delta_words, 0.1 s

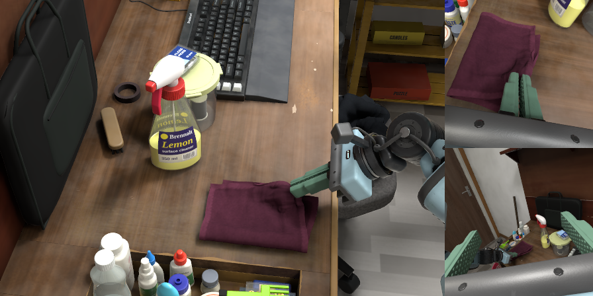R 368 346 1056, -78 7 -62, -62 2 78, 110. L 128 797 691, -76 64 11, 15 2 99, 4. Camera 852, 0 71 70, 100 0 0

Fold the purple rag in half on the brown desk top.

R right 0 L right 2 up 8 near 12 cw 3 open 1
